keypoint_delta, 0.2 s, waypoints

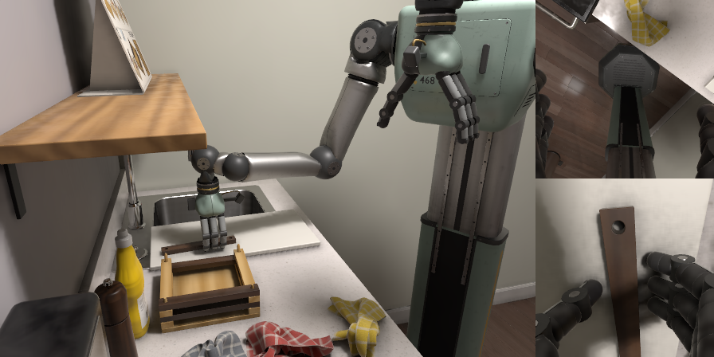R -162 520 961, 1 100 0, 33 0 -95, 40, tips 0 -29 145, 23 28 147, 0 28 147, -23 28 147. L 266 138 656, 0 100 0, -70 0 71, 126, tips 0 76 145, 23 -74 147, 0 -74 147, -23 -74 147. Base. Camera 1465, 0 33 94, 100 1 0

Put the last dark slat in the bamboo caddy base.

R500501499499500505501500496t500500500i500501500m500500500r500501500 L500500500500500500500500500 B500500500
